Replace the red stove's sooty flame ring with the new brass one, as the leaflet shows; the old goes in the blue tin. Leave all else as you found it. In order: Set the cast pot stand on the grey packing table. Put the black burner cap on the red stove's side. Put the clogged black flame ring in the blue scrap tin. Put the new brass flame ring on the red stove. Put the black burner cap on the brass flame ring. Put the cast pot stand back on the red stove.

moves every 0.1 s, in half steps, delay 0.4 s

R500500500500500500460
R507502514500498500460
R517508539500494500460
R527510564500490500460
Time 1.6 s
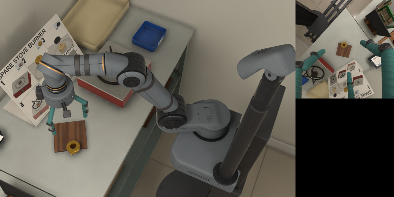C556 R443816440500600500459500409128e502749443

R535514583499486498460
R539516592499484498460
R540516594500484500460
R540516594500484500460
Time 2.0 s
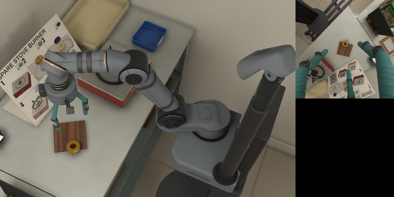C556 R446817446500600500462500407109e504747446

R541516593500484500460
R540516594502484499466
R540518594502486499500
R540518594499486498500
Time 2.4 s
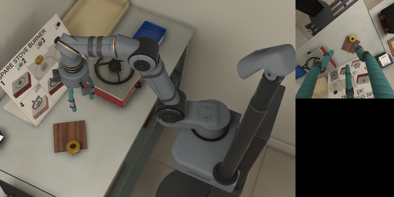C556 R454821466499600500474500403072e512744455

R540516594499484498500
R540516594502484499500
R540518594502484499500
R540518594500484500500
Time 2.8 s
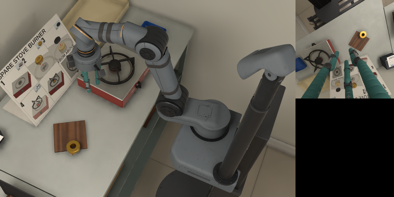C556 R463825486500600500486500401036e518742465

R540516594500484500500
R540516594501484502500
R540518594503486501500
R539522592502486499500
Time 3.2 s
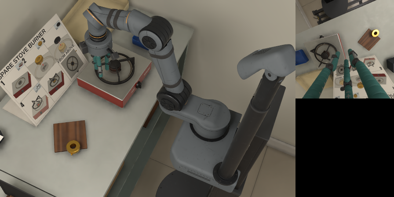C556 R472828507500600500498500400034e521743477

R538528591500484500500
R536542585500484500500
R533558577503484501500
R524568556503486501500
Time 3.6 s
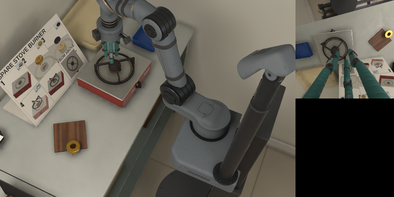C556 R481832528500600500510500401034e523744489

R515570536501490502500
R508562519501494502500
R504550509
R500530500
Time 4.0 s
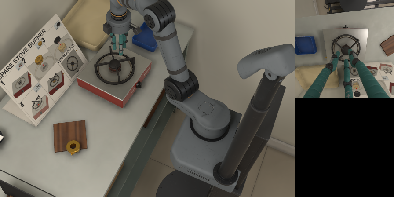C556 R488843546500600500523500403034e524749503

R499512498
hold
hold
R498524497
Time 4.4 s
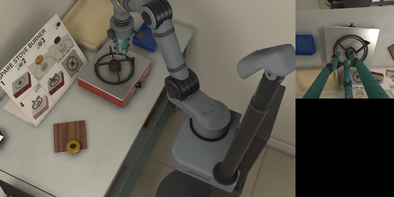C556 R490856550500600499527499404034e522753510

R495546493
R497548495
R497538499
R500520500
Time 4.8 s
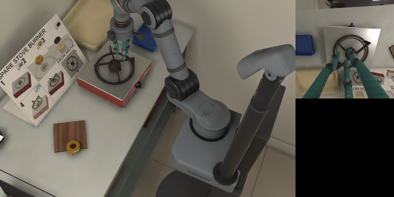C556 R490857550500600500526500404034e522753510

hold
hold
R500502500500500500466
hold
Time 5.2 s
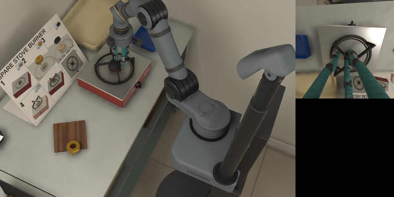C556 R489866549500600500526500404034e519757513

hold
hold
hold
hold
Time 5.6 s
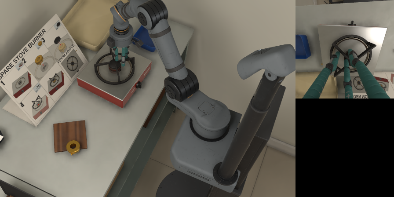C556 R489866549500600500526500404032e518757513

hold
hold
hold
hold
